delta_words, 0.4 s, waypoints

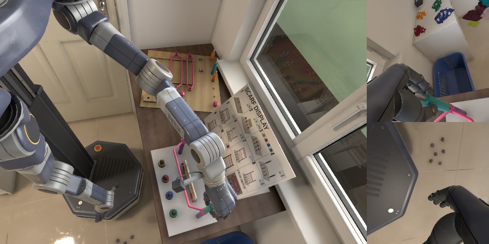R -328 1192 177, -80 58 18, 47 78 -42, 96, tips 15 -12 123, 21 106 124, 4 106 125, -13 107 122, -28 104 102. L 166 669 105, -1 100 0, -58 0 81, 13, tips 15 -32 124, 21 -60 126, 4 -60 126, -12 -54 122, -28 -56 109. Base. Camera 1656, 10 85 52, 99 -12 0

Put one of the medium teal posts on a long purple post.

R right 0t500500500 L down 10 close 13t500491498i500505498m500504499r500499500l500499500 B500500500
